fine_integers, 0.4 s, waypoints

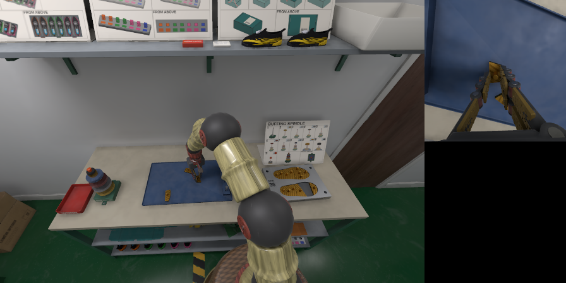R 639 82 45, 0 0 -100, -13 99 0, 21. Base. Camera 57 169 950, 67 -21 -72, -30 -95 0
63899,8161,4478,2025,-31316,-35,2076,0,0,0

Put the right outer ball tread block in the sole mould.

63911,8146,3891,2028,-31342,-32,680,20,10,0
